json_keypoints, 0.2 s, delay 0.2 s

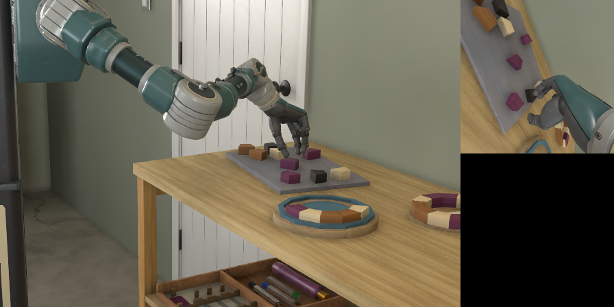R 600 -135 94, 18 -34 -92, 87 50 -1, 41, tips 15 18 124, 23 75 126, 7 75 125, -10 40 66, -22 39 60. Base. Camera -103 -1838 565, 29 92 -25, 95 -30 2
{"arm": {"points": [578.0, -94.2, 205.0, 573.6, -150.6, 94.7, 626.7, -119.8, 94.0], "thumb": [14.6, 18.4, 124.2], "index": [23.4, 75.1, 125.6], "middle": [6.7, 74.6, 125.3], "ring": [-10.1, 40.1, 66.0], "little": [-21.5, 38.7, 60.0]}, "base": [0.0, 0.0, 0.000]}

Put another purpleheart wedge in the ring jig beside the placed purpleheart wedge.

{"arm": {"points": [607.9, -5.1, 194.4, 607.9, -60.8, 83.7, 658.5, -25.0, 83.0], "thumb": [14.7, 18.2, 124.2], "index": [23.5, 75.8, 125.6], "middle": [6.6, 74.3, 125.3], "little": [-21.3, 38.6, 60.0]}, "base": [-0.1, -0.2, 0.000]}
